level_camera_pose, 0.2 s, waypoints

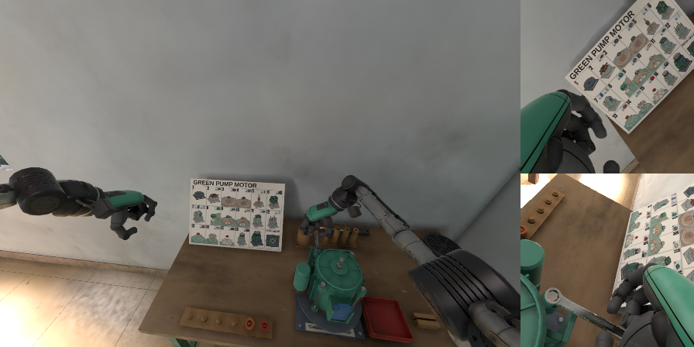R 193 552 436, 4 98 -19, -97 8 22, 11, tips 17 29 106, 18 65 108, 6 44 72, -10 40 63, -22 40 58. L -305 385 334, 0 100 0, -32 0 -95, 15, tips 17 -26 106, 18 -68 108, 6 -44 74, -10 -40 66, -21 -39 59. Base. Camera 756, 0 55 83, 100 0 0
R548638359504598481403508522011t500500500i500500500m500500500r500500500l500500500 L424596333500600500468500405015t500500500i500500500m500500500r500500500l500500500 B500500500

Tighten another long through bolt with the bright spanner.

Rt500499500i500501500m500500501r500500503l500500501 Lt500500501
